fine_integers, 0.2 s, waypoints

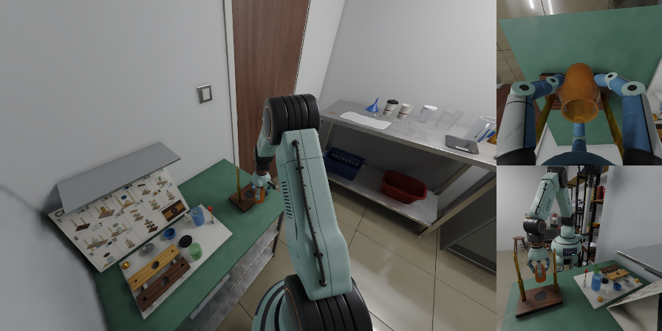R 425 -270 114, 1 0 -100, 47 88 1, 51, tips 0 -33 146, 29 17 146, -30 17 146. Base. Camera 32 153 781, 58 -51 -64, -66 -75 0
42453,-26964,11409,7540,30400,109,5144,0,-3310,14624,2935,1688,14608,-2959,1717,14616,0,0,0

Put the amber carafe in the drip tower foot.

50122,-27359,10723,7546,30363,28,3710,0,-1667,14054,921,576,13745,-930,482,13748,14,-14,-4
